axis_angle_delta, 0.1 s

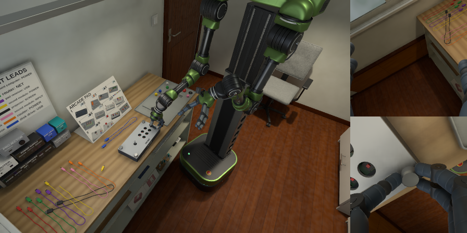R 497 -201 65, -3 2 -100, -98 17 4, 16, tips 0 -17 145, 12 16 146, -12 17 147. L 597 166 522, 85 5 -53, -16 -93 -34, 126, tips 0 75 145, 12 -75 147, -12 -74 146. Base. Camera 1092 574 1184, -49 -50 -72, -76 65 7

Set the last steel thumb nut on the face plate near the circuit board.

right position: -0.1 0.0 -0.1; rotation: 0.00 0.00 -1.00 24.5; gripper: 0.1; thumb: 0.0 0.9 -0.3; index: 0.0 -0.7 -0.2; middle: 0.0 -1.1 -0.4
left position: 0.0 0.0 0.0; rotation: 0.00 1.00 -0.03 0.1; thumb: 0.0 -0.1 0.0; index: 0.0 0.0 0.0; middle: 0.0 0.0 0.0
base: 0.0 0.0 0.0
